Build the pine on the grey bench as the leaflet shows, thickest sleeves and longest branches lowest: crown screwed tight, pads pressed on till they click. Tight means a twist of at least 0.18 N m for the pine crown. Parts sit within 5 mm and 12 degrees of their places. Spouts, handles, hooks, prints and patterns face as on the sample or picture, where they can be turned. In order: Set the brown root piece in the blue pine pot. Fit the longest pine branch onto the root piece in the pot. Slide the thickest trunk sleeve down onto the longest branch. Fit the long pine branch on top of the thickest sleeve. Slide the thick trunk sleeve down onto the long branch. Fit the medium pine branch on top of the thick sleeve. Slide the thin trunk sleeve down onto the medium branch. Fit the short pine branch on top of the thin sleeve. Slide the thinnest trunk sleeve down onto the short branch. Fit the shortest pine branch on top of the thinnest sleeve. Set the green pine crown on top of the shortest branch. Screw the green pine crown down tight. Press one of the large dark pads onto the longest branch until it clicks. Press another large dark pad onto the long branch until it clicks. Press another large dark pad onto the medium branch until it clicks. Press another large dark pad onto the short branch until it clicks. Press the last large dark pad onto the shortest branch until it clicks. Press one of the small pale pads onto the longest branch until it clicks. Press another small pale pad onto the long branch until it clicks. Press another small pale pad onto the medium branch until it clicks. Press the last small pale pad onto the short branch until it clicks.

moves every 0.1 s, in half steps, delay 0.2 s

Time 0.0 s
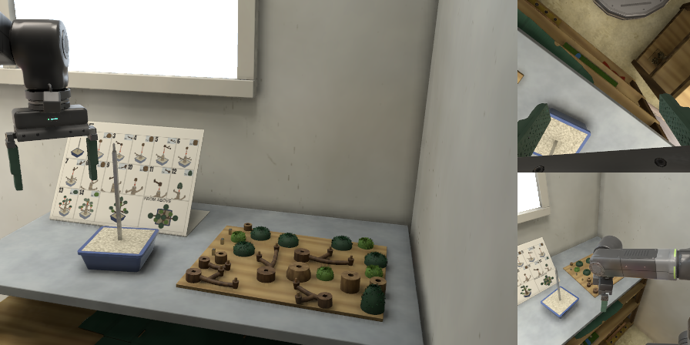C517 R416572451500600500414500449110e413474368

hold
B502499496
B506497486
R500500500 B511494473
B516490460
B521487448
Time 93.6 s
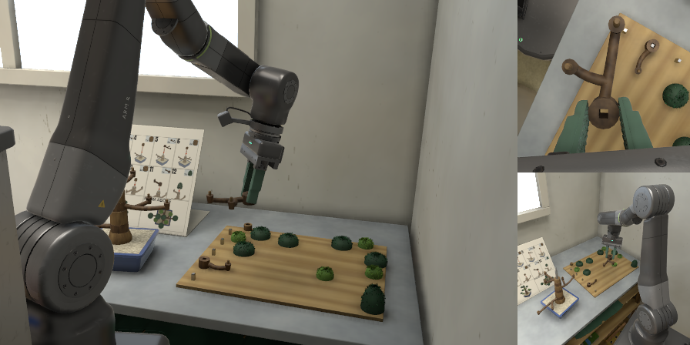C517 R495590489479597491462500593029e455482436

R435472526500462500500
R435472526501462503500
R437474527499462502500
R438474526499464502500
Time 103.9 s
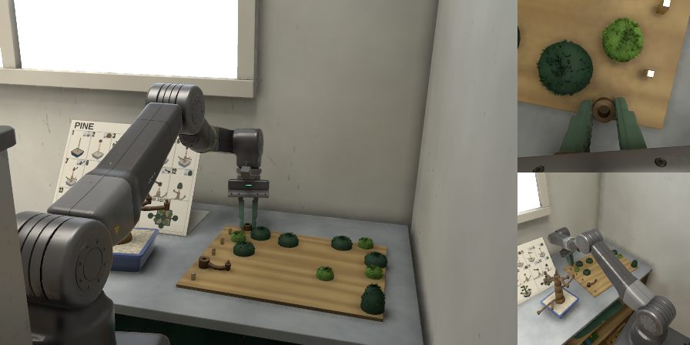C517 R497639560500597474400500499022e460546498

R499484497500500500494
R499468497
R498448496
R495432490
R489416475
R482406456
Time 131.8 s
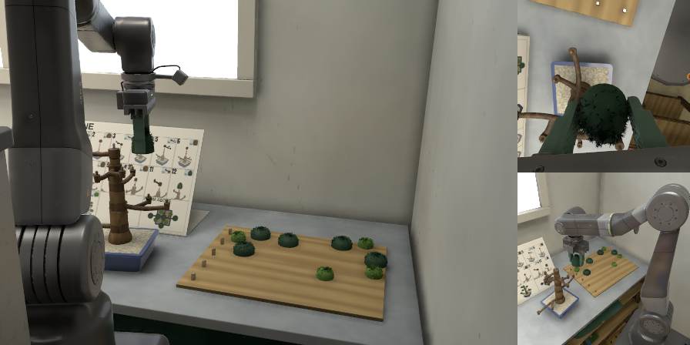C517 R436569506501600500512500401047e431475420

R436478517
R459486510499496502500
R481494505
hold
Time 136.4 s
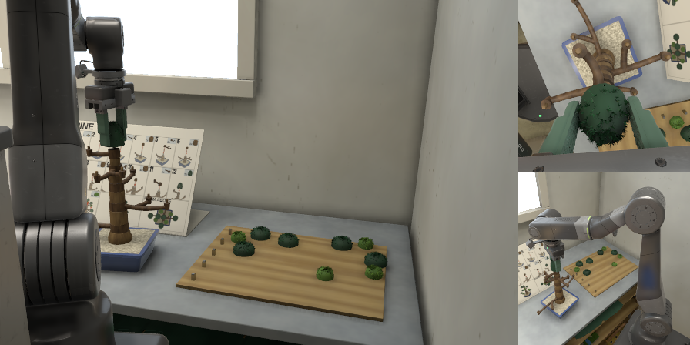C517 R421570519500600500557500582047e425479432

R501500498500562500500
R501500498500522500500
hold
hold
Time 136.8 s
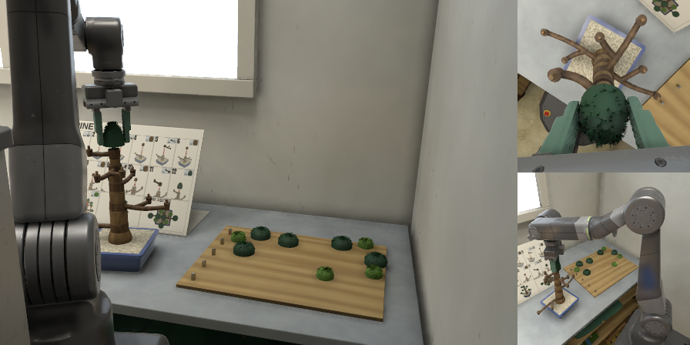C517 R421571519500600500588500547047e425479432

R501500498500500500510
R501500498500500500508
hold
hold
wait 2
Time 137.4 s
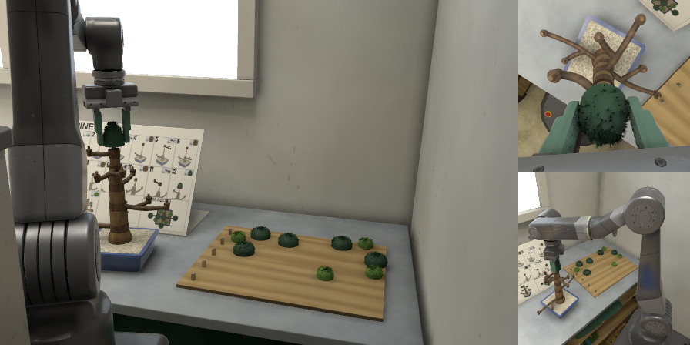C517 R421571519500600500588500547055e425479432

R501498498500494500500
R501498498500456500500
R499498497500416500500
R499498497500396500500
R501498498500392500500
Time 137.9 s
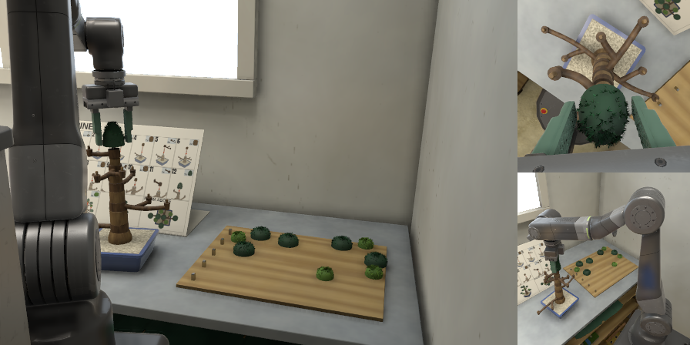C517 R421571519500600500576500565055e425479432

R501498498500392500500
R501498498500392500500
R501498498500392500500
R501498498500392500500
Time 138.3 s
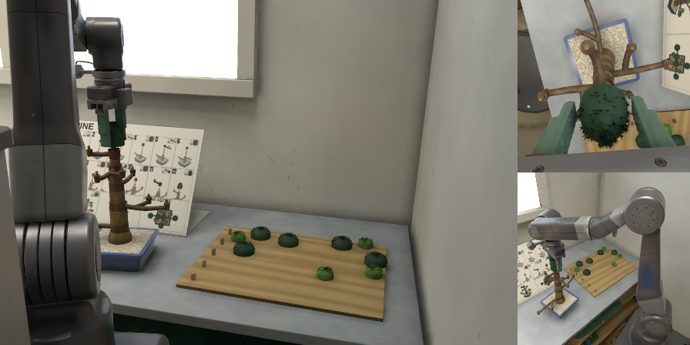C517 R421571519500600500506500600055e425479432

R499498497500392500500
R499498497500392500500
R501498498500392500500
R501498498500392500500
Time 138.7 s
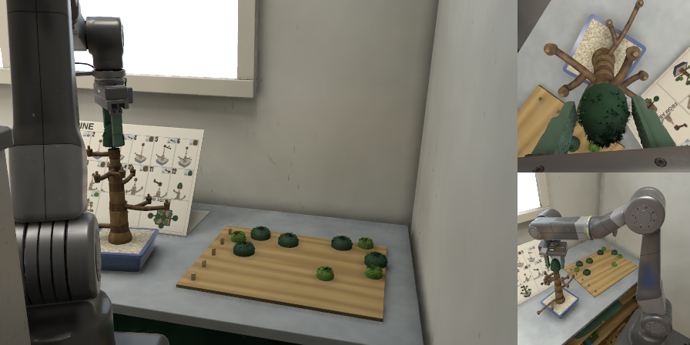C517 R421570519500600501433500574055e426479432

R501498498498392499500
R501498498498392499500
R501500498500392500500
R499500497500392500500
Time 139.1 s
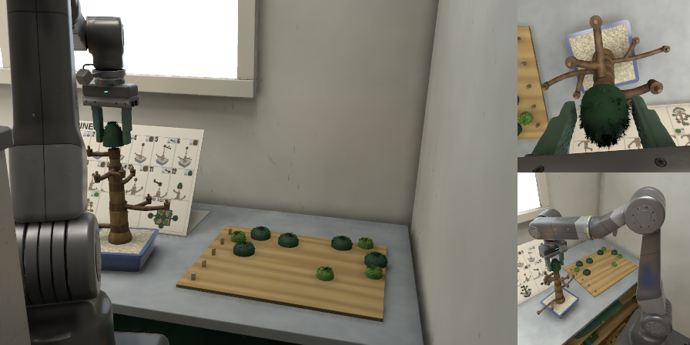C517 R421570519500600500400500503055e425479432

R499498497500392500500
R501498498500392500500
R501498498500392500500
R501498498500392500500
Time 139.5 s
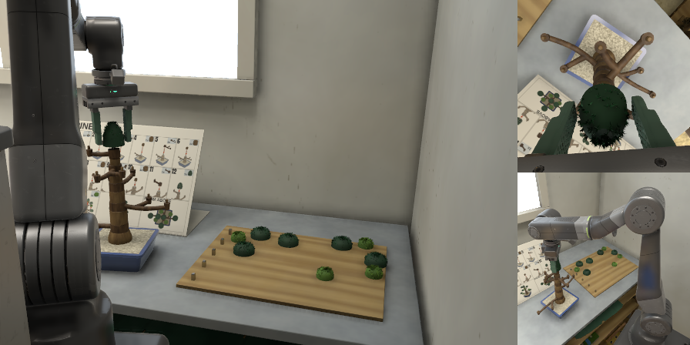C517 R421570519500600500429500430055e425479432

R501498498500392500500
R501498498500394500500
R501498498500394500500
R499498497500392500500
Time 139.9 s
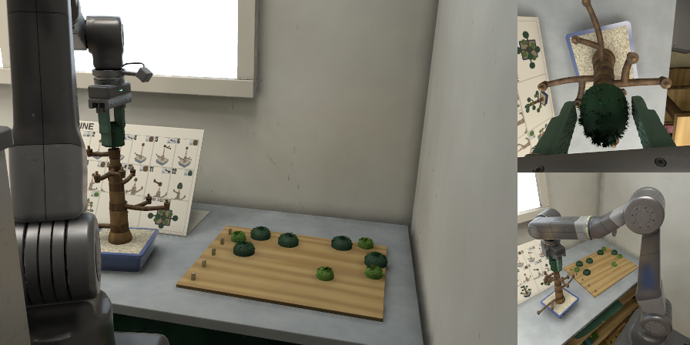C517 R421570519500600500501500400055e425479432

R499498497500392500500
R502498497500392500500
R501498498502392501500
R501498498502400501500
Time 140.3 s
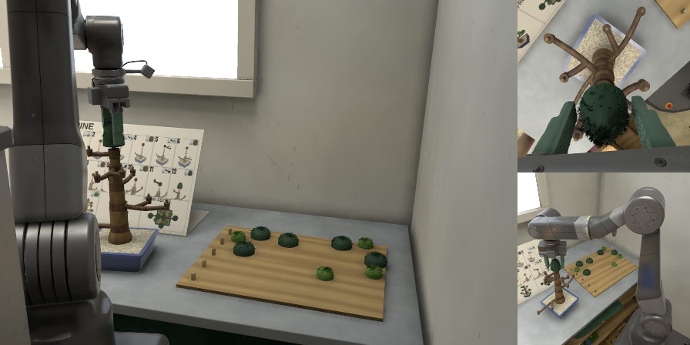C517 R421570519500600500572500430055e425479432

R501498498500436500500
hold
R501498498500496500500
hold
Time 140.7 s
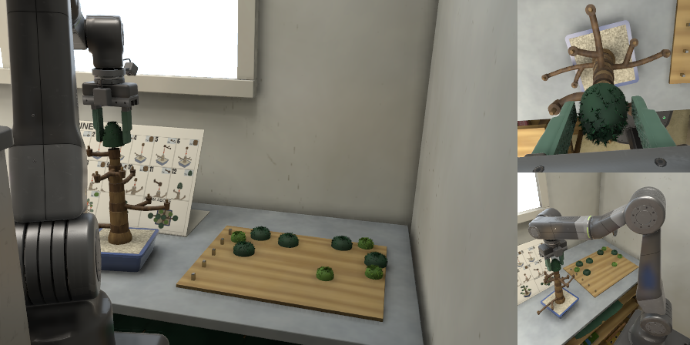C517 R421570519500600500598500482055e425479432

hold
R499500497500500500489
hold
hold
hold
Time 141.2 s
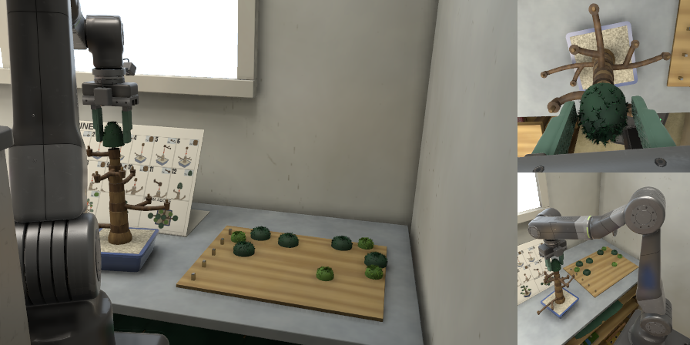C517 R421570519500600500598500482055e425479432

R501498498500508500500
R501498498500546500500
R501498498500586500495
R501498498500604500500
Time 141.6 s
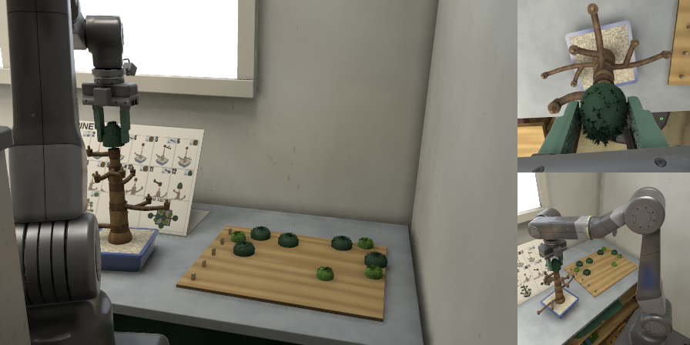C517 R421570519500600500595500469047e425479432

R501500498500606500500
R501500498500608500500
R501500498500608500500
R501500498500608500500
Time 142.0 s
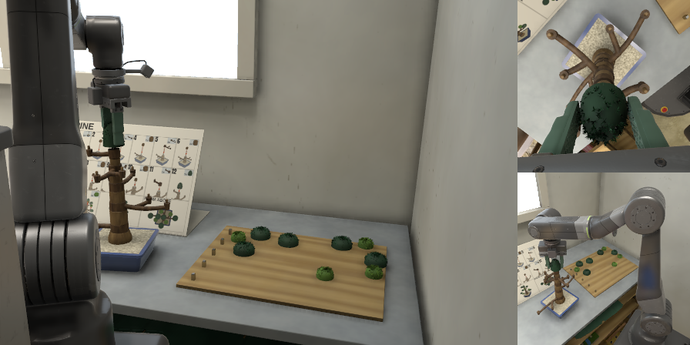C517 R421570519500600500545500411047e425479432

R501500498500608500500
R501500498500608500500
R501500498500608500500
R501500498500608500500
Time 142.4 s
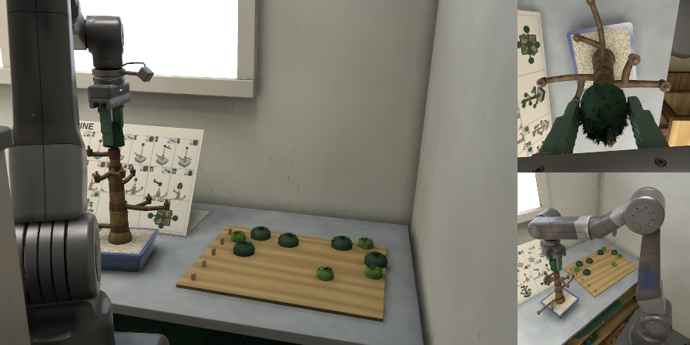C517 R421570519500600500467500405047e425479432

R501500498500608500500
R501500498500608500500
R501500498500608500500
R502500497500608500500
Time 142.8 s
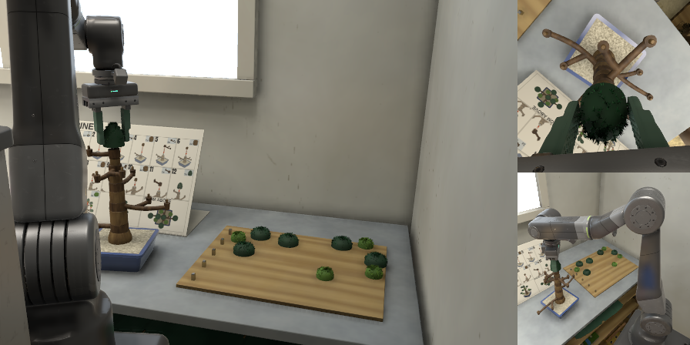C517 R421570519500600500409500458047e425479432

R501500498500608500500
R501500498500608500500
R501500498500608500500
R501500498500608500500
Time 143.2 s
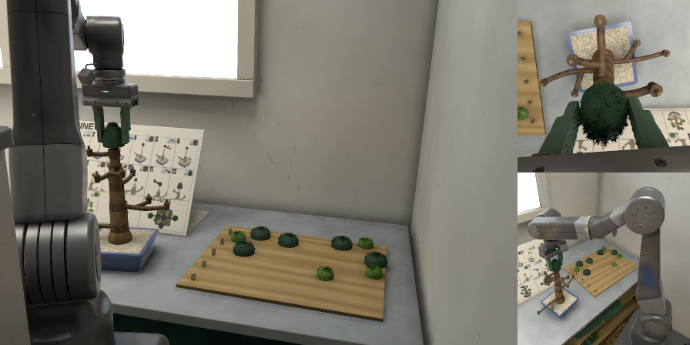C517 R421570519500600500407500536047e426479432

R501500498500608500500
R501500498500608500500
R501500498500608500500
R501500498500608500500
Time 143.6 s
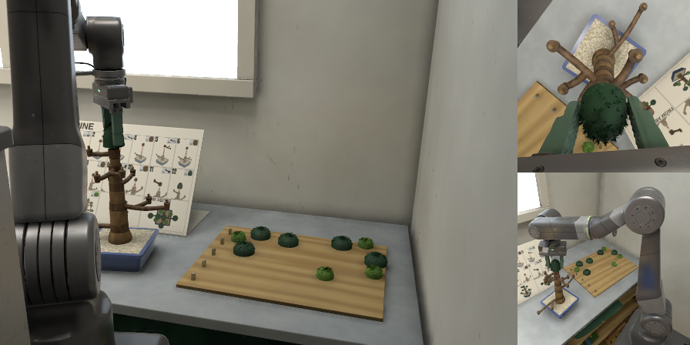C517 R421570519500600500461500592047e426479432

R501500498500608500500
R501500498500608500500
R501500498500608500500
R501500498500608500500
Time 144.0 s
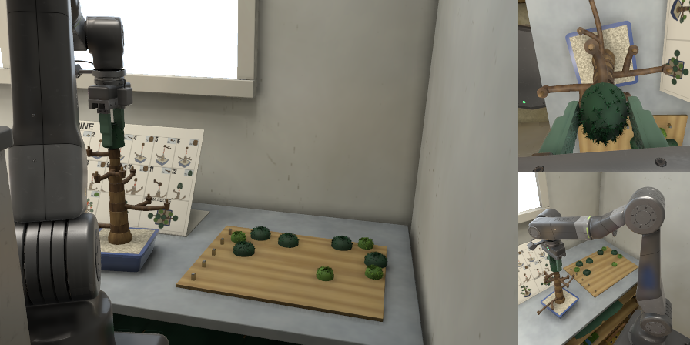C517 R421570519500600500539500592047e425479432

R501500498500602500500
R501500498500564500500
R501498498500524500500
hold
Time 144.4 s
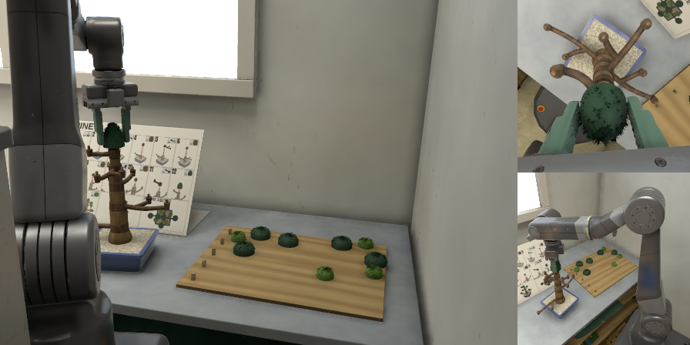C517 R421570519500600500588500548047e425479432

hold
R501498498500500500510
R501498498500500500508
hold
hold
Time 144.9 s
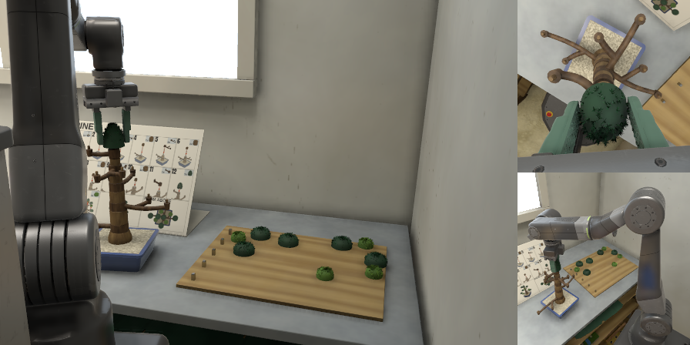C517 R421570519500600500589500546047e425479432

R501500498500492500500
R501500498500454500500
R499500497500416500500
R499498497500396500500
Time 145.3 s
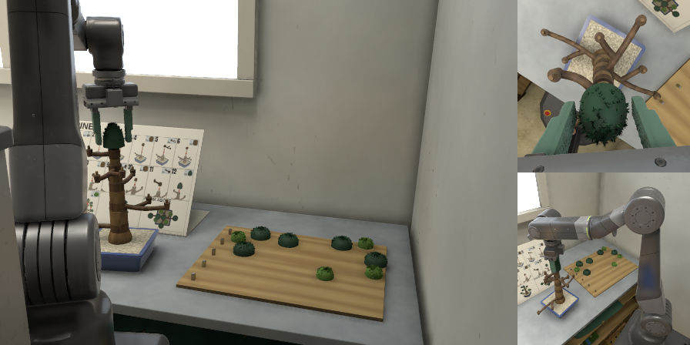C517 R421570519500600500581500558055e425479433

R501498498500392500500
R501498498500392500500
R501500498500392500500
R501498498500392500500
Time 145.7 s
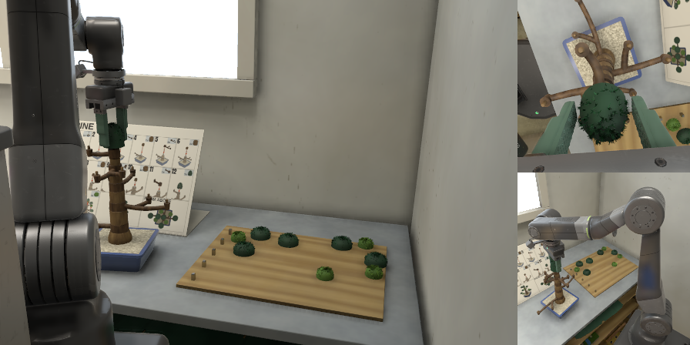C517 R421570519500600500516500599055e425479432

R501498498500392500500
R499498497500392500500
R499500497500392500500
R501500498500392500500
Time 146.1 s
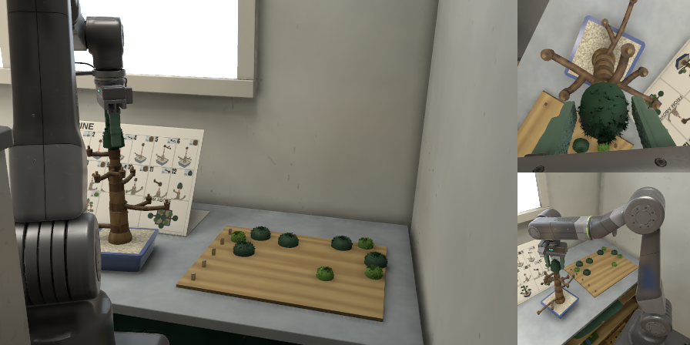C517 R421570519500600500440500580055e425479432

R501498498500392500500
R501498498500392500500
R501498498500392500500
R501500498500392500500
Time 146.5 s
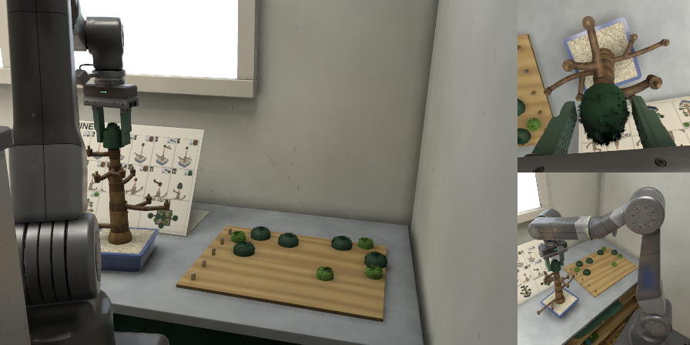C517 R421570519500600500401500513055e425479432

R501500498500392500500
R499498497500392500500
R499498497500392500500
R501498498500392500500
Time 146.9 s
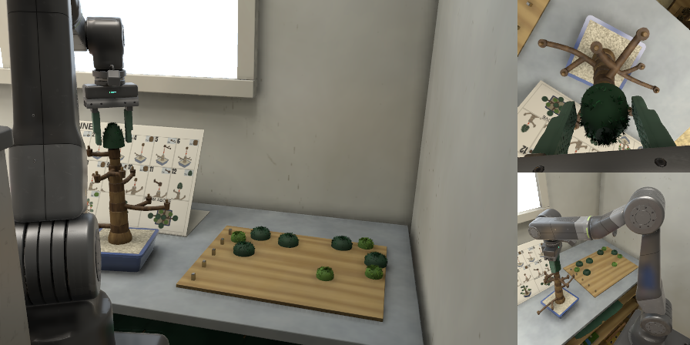C517 R421570519500600500422500438055e425479432

R501500498500392500500
R501500498500392500500
R502498497500392500500
R502498497500392500500
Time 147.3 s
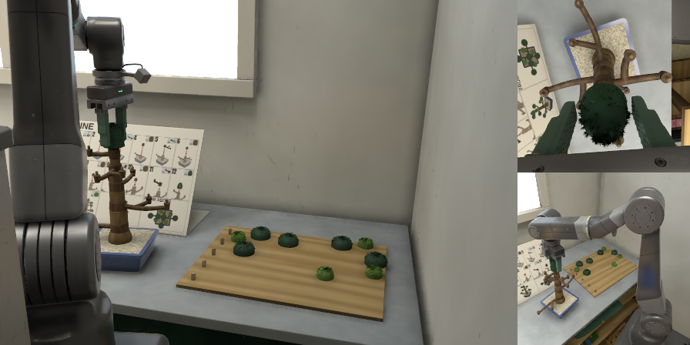C517 R421571519500600500491500400055e425479433

R501498498502392501500
R499500497502392501500
R499498497500392500500
R501498498501392498500
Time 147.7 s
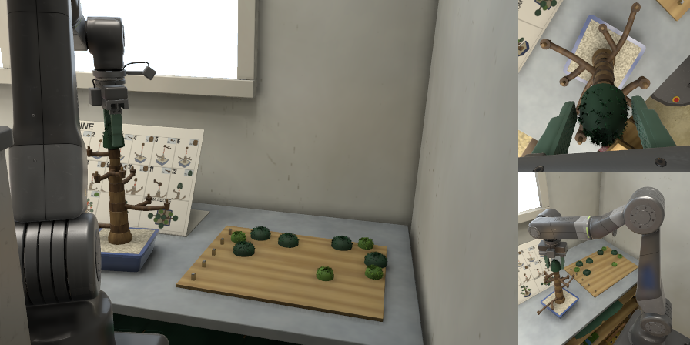C517 R421570519499600500565500424055e426479432

R501498498500400500500
R501500498500438500500
R501500498500478500500
R499498497500496500500
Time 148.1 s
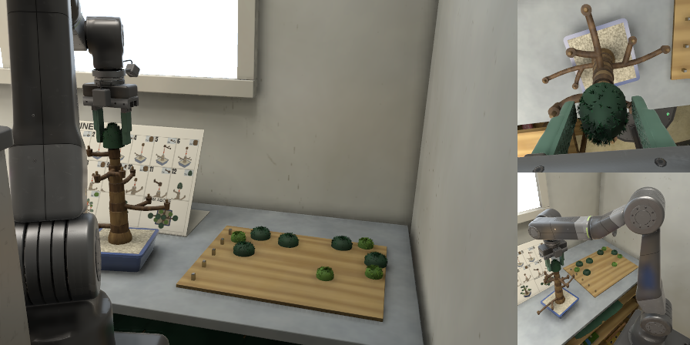C517 R421570519500600500598500480055e425479433

R499498497
R501498498502500501489
hold
hold
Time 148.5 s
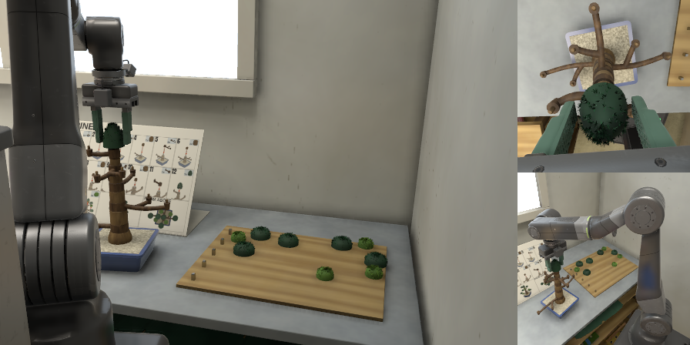C517 R421570519500600500598500482055e425479432

hold
hold
R501500498500500500496
R501500498500508500496
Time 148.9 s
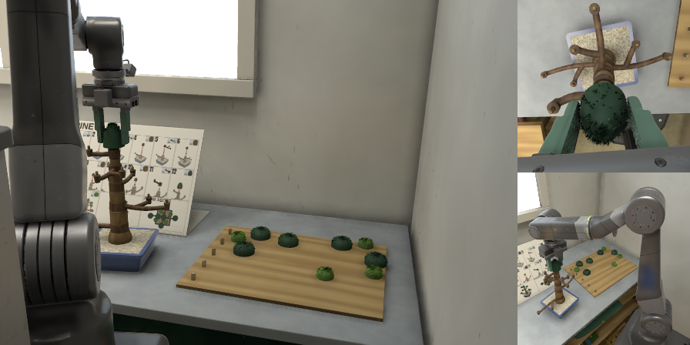C517 R421570519500600500598500482047e426479432

R501500498500544500500
R501500498500584500500
R501500498500604500500
R501500498500608500500
R501500498500608500500
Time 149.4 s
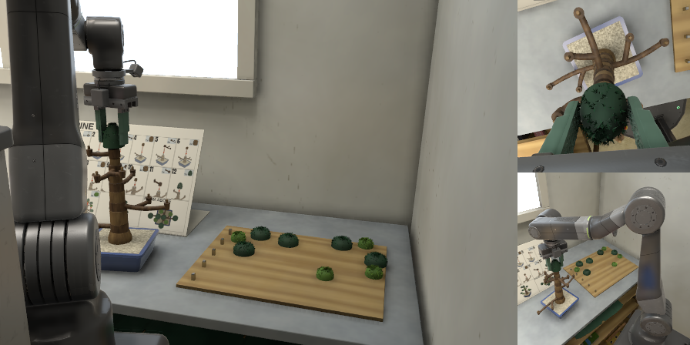C517 R421570519500600500583500444047e426479432

R501500498500608500500
R501500498500608500500
R501500498500608500500
R501500498500608500500
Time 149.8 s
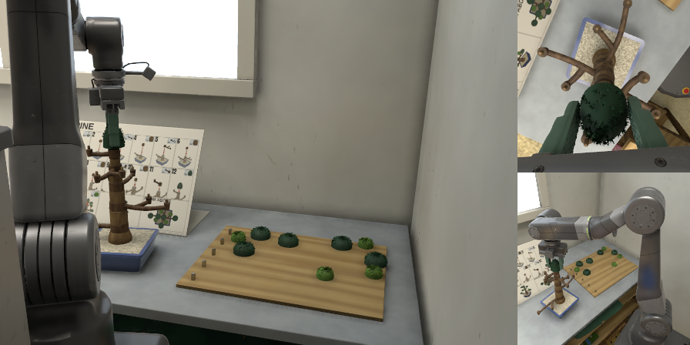C517 R421570519500600500517500401047e425479432

R501500498500608500500
R501500498500608500500
R501500498500608500500
R502500497500608500500
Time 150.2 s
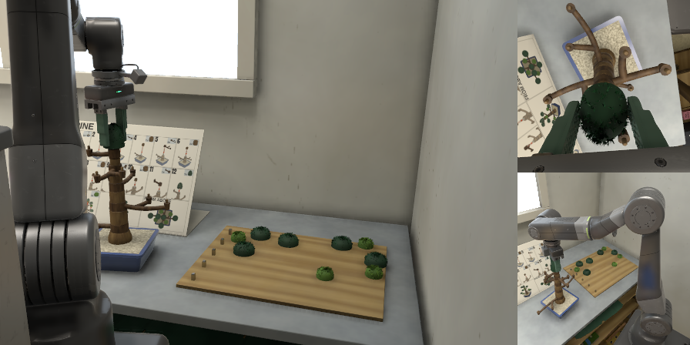C517 R421571519500600500441500419047e425479433

R502500497500608500500
R501500498500608500500
R501500498500608500500
R501500498500608500500
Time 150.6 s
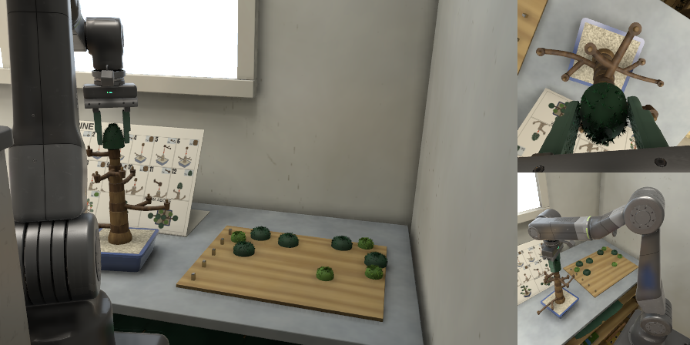C517 R421571519500600500401500486047e425479433

R501500498500608500500
R501500498500608500500
R501500498500608500500
R501500498500610500500
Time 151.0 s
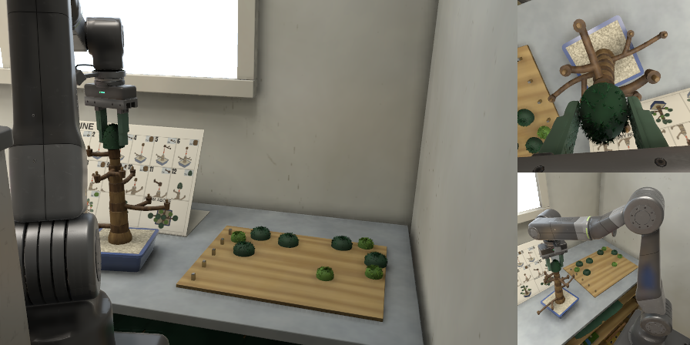C517 R421571519500600500421500561047e425479433

R501500498500610500500
R501500498500608500500
R501500498500608500500
R501500498500608500500
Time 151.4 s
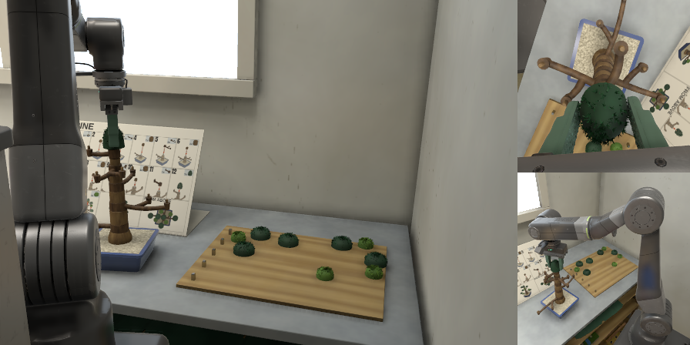C517 R421571519500600500490500599047e425479433

R501500498500608500500
R501500498500608500500
R501500498500600500500
R501500498500564500500
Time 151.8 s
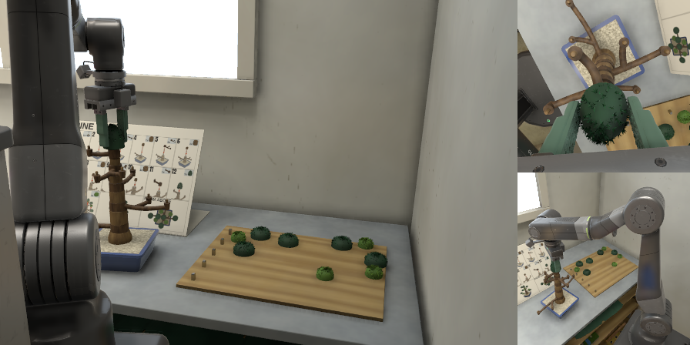C517 R421571519500600500564500576047e425479433

hold
hold
hold
R501500498500500500510
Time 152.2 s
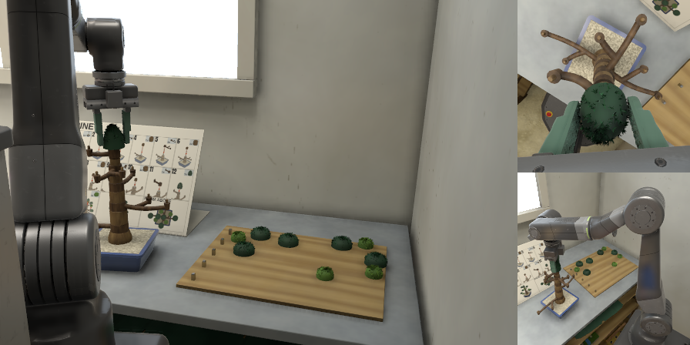C517 R421571519500600500588500547047e425479433

R501500498500500500508
hold
hold
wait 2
R501498498500476500500
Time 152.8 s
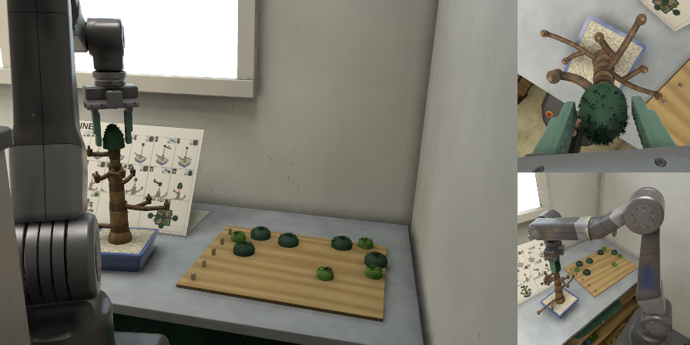C517 R421571519500600500588500547055e425479433

R501498498500434500500
R499498497500404500500
R499498497500394500500
R501498498500392500500
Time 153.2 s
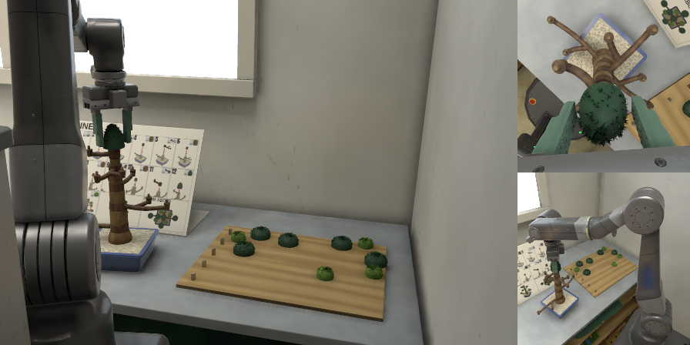C517 R421571519500600500562500579055e425479433

R501500498500392500500
R501500498500392500500
R499498497500392500500
R501498498500392500500
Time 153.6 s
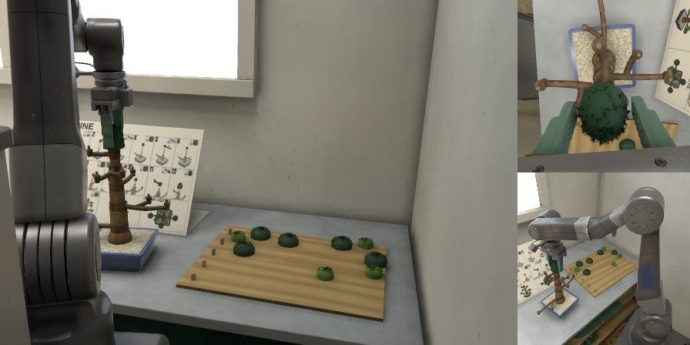C517 R421571519500600500487500599055e425479433

R501498498500392500500
R501500498500392500500
R499500497500392500500
R499498497500392500500
